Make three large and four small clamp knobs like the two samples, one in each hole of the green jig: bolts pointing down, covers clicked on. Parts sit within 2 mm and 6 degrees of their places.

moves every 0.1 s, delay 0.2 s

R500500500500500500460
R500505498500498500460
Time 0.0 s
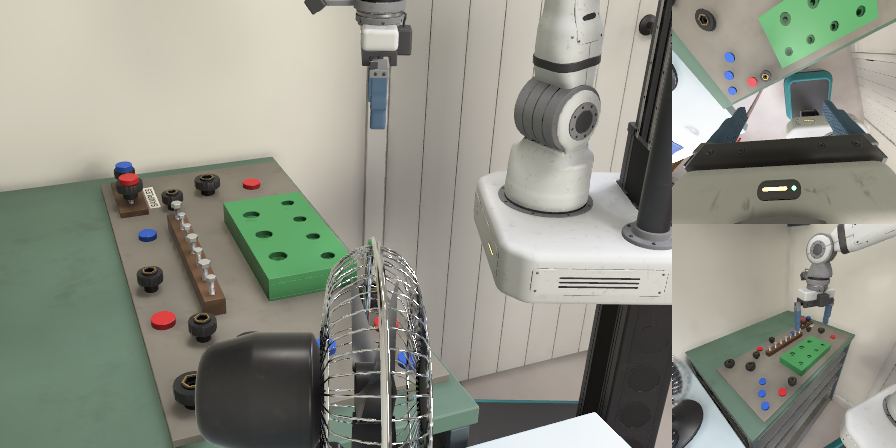C526 R513592521500600501502499600110e588506567

R500514495500495500460
R500528491500491500460
R500540488500487500460
R500547485500485500463
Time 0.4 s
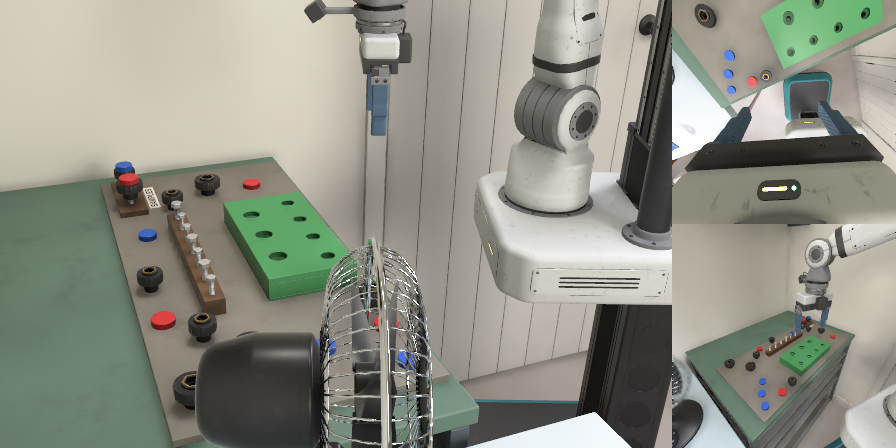C526 R513596519500600501497499600093e587506567

R499549484499485500500
R499549484499485500500
R500549485500485501500
R500549485500485501500
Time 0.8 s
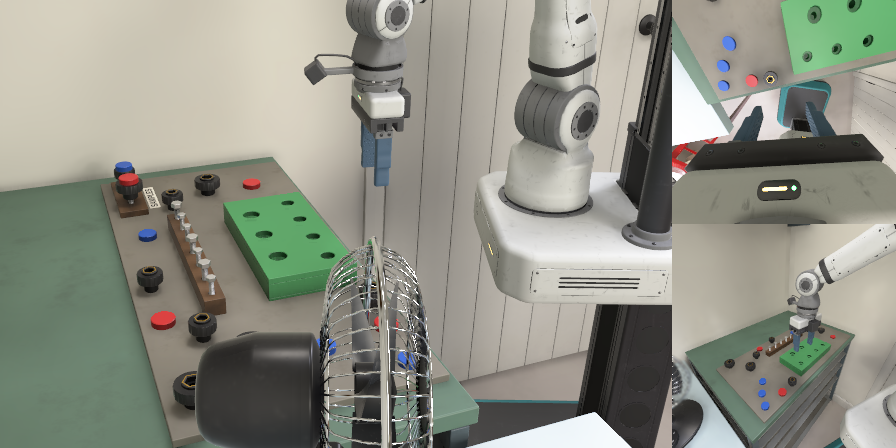C526 R513615513501600500476500597057e578508560

R500549485499484500500
R499544487499486500500
R500537490499490500500
R501527493500494501500
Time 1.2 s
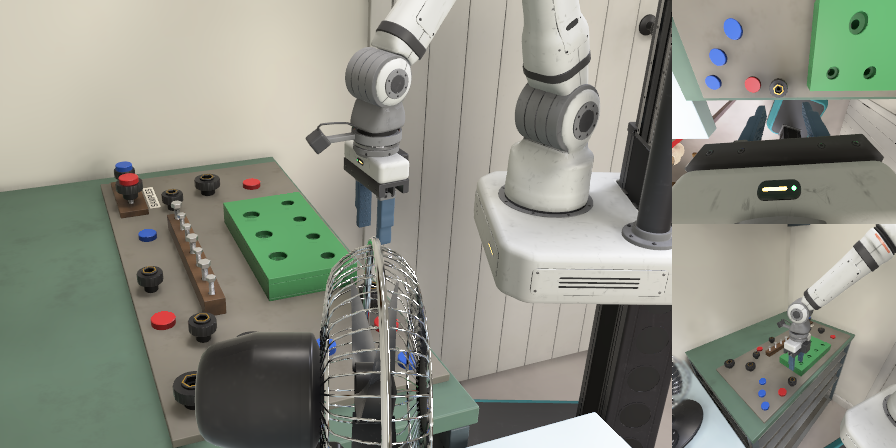C526 R512636507501600500455500589051e566512549

R500519496
R500511498
hold
hold
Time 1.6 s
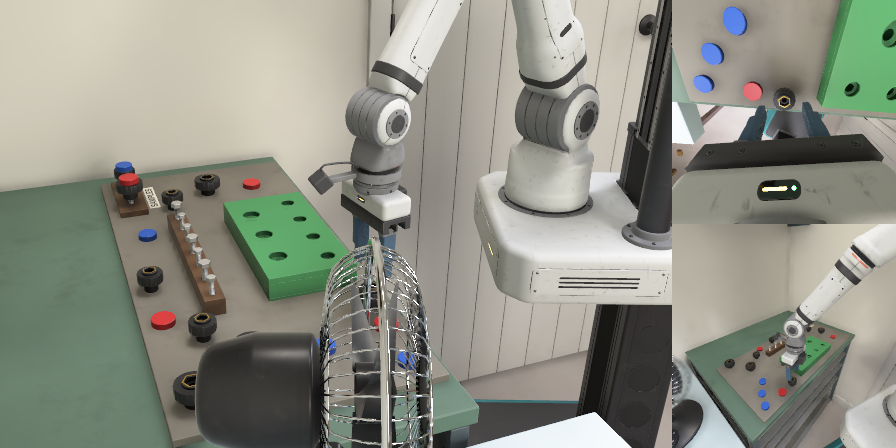C526 R512646504500600500448500586051e559516542

R500500500
hold
hold
hold
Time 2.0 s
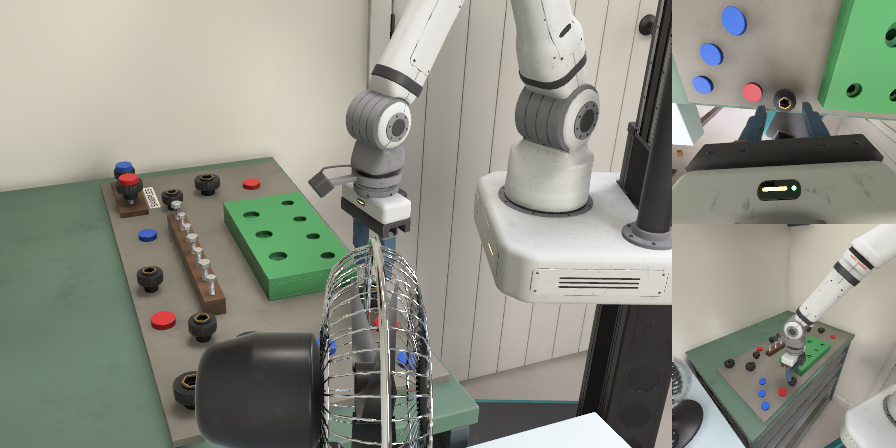C526 R513647504500600500448500586051e558516542

R500506501
R500514502
R500521501
R500522500
R500518500
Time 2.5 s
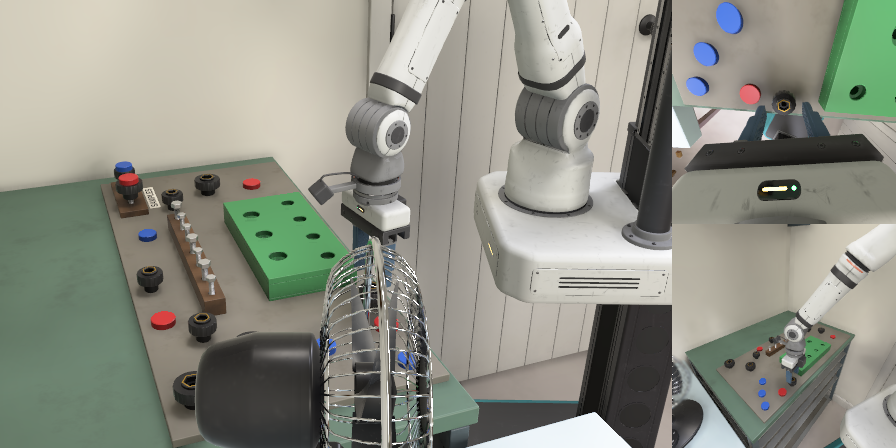C526 R513651505500600500448500586051e557517540

R500512500500500500475
R501506501
R501503500
R500501500
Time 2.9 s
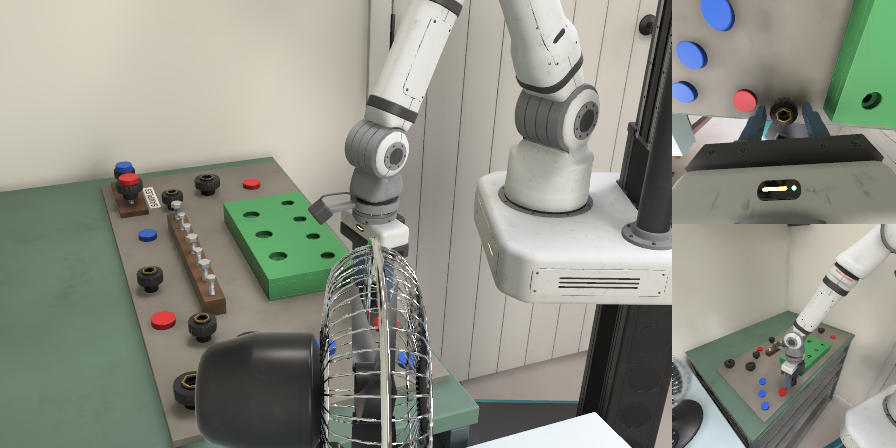C526 R513657505500600500448500586051e552521537

hold
hold
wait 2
R500493500
R500486501
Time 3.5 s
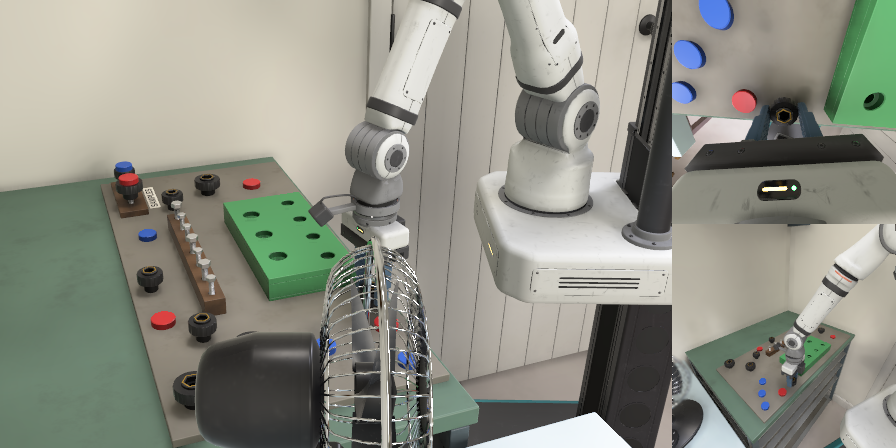C526 R513658505500600500448500586039e552521536

R497479504500501500500
R493476509500503500500
R485476518500506500500
R478479527500508500500
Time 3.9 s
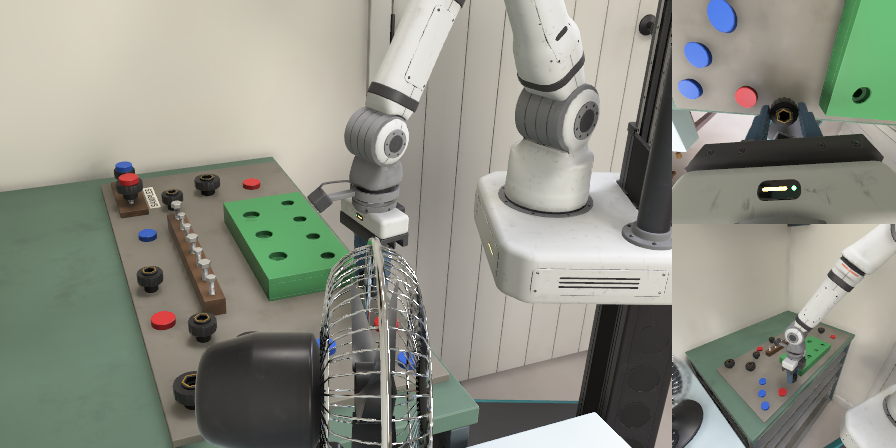C526 R512652506500600500449500586039e555519539

R473485532500509500500
R473492533500508500500
R477498529500506500500
R481502524501505500500
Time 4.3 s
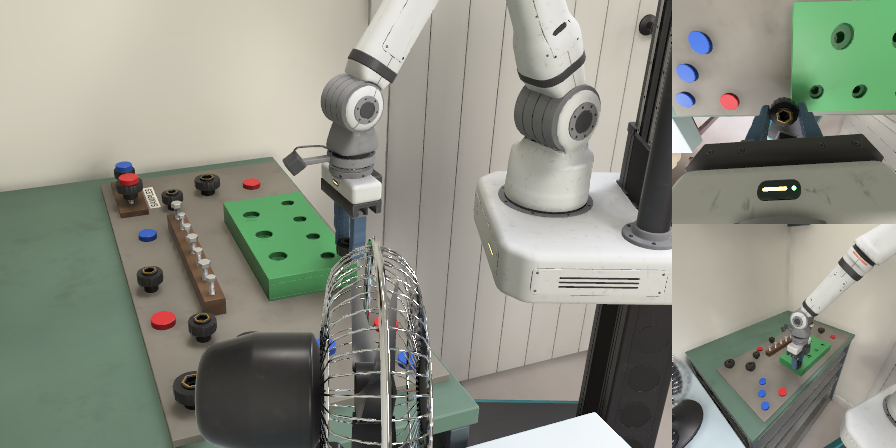C526 R504645515500600500458500591039e556516547

R487505515
R493507508
R498505504
hold
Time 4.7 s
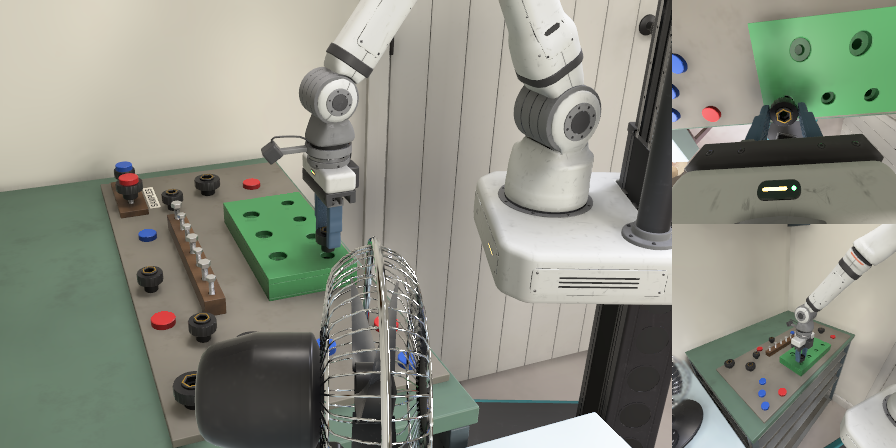C526 R496645525500600500465500594039e552517551

hold
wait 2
R501502500
R502504501
R501506501
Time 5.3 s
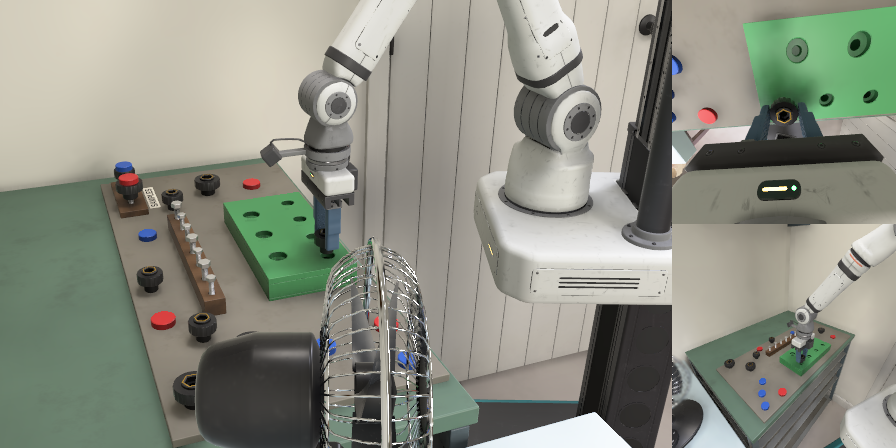C526 R496646526500600500465500594039e551517551

R500506500
R500506500
R500506500
R500505500
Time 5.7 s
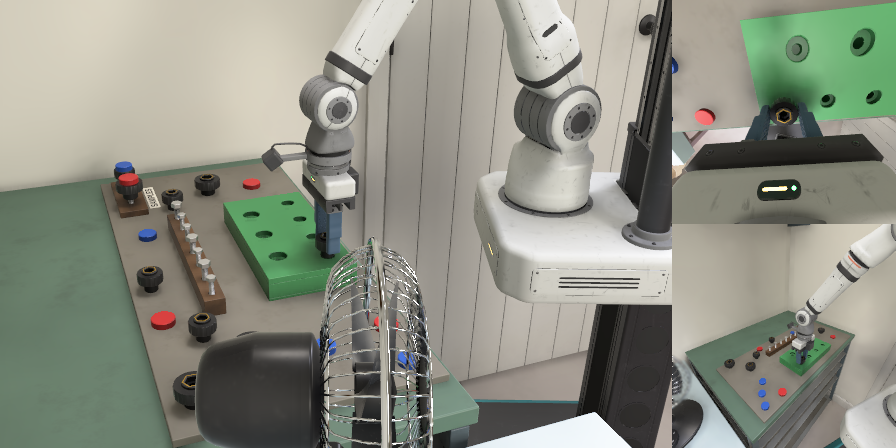C526 R496648526500600500465500594039e550518550

R500503500
hold
hold
R500501500500501500510
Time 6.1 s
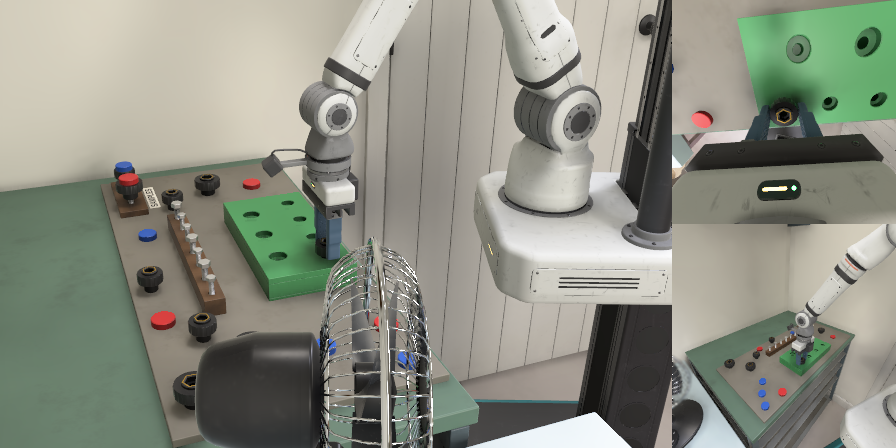C526 R496650526500600500465500594039e548519550

R500501500500501500509
hold
hold
hold
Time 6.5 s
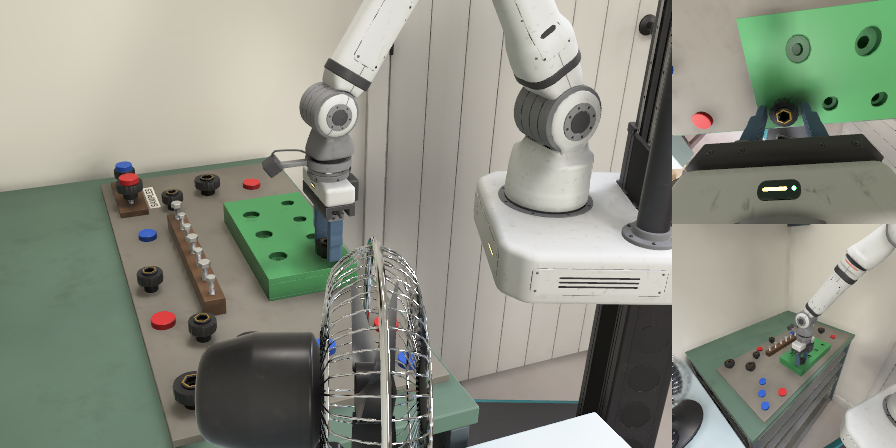C526 R496651526500600500465500594049e548519550

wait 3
R501490500
R499480498500500500504
R490477490499501500500
R480483480500504500500
